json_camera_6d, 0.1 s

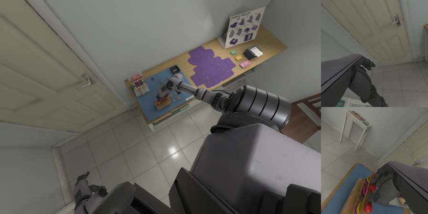R 22 -76 948, 1 30 95, -92 37 -10, 25, tips 15 27 125, 22 66 125, 5 67 125, -11 40 66, -27 37 60. L -346 392 603, 0 32 95, 86 49 -16, 96, tips 15 12 123, 26 -105 124, 5 -106 125, -16 -106 122, -40 -102 103. Base. Camera 1861, 0 -32 -95
{"right": {"position": [0.022, -0.076, 0.948], "rotation": [0.389, 0.878, -0.279, -0.921, 0.375, -0.105], "gripper": 0.025, "thumb": [0.015, 0.027, 0.125], "index": [0.022, 0.066, 0.125], "middle": [0.005, 0.067, 0.125], "ring": [-0.011, 0.040, 0.066], "little": [-0.027, 0.037, 0.060]}, "left": {"position": [-0.346, 0.392, 0.603], "rotation": [0.514, -0.814, 0.271, 0.858, 0.488, -0.162], "gripper": 0.096, "thumb": [0.015, 0.012, 0.123], "index": [0.026, -0.105, 0.124], "middle": [0.005, -0.106, 0.125], "ring": [-0.016, -0.106, 0.122], "little": [-0.040, -0.102, 0.103]}, "base": [0.000, 0.000, 0.000]}

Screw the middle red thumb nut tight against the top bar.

{"right": {"position": [0.020, -0.077, 0.947], "rotation": [0.781, 0.594, -0.193, -0.624, 0.742, -0.245], "gripper": 0.024, "thumb": [0.015, 0.027, 0.125], "index": [0.022, 0.066, 0.125], "middle": [0.005, 0.067, 0.125], "ring": [-0.012, 0.040, 0.066], "little": [-0.027, 0.037, 0.059]}, "left": {"position": [-0.347, 0.392, 0.602], "rotation": [0.514, -0.814, 0.270, 0.858, 0.488, -0.162], "gripper": 0.096, "thumb": [0.015, 0.012, 0.123], "index": [0.026, -0.105, 0.124], "middle": [0.005, -0.106, 0.125], "ring": [-0.016, -0.106, 0.122], "little": [-0.040, -0.102, 0.103]}, "base": [0.000, 0.000, 0.000]}
